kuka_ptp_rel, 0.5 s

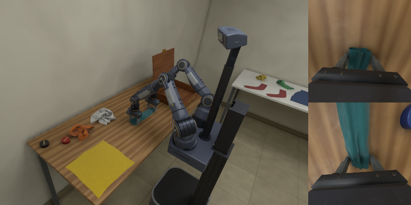R joints -3 57 2 89 -35 41 -57, 521 -142 12, 0 0 -100, 100 -1 0, 64. L joints -37 72 -46 84 36 44 -103, 530 98 12, 0 0 -100, 100 -1 0, 66. Torso joints 592. Base. Camera -204 1045 1006, 43 -72 -55, -82 -57 11

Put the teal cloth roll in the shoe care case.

R: PTP_REL {A1 0.21, A2 0.41, A3 -0.04, A4 -0.17, A5 -0.07, A6 -0.35, A7 -0.09}
R: GRIP(56.7)
L: PTP_REL {A1 -0.02, A2 0.41, A3 0.04, A4 -0.22, A5 -0.03, A6 -0.22, A7 0.19}
L: GRIP(56.8)
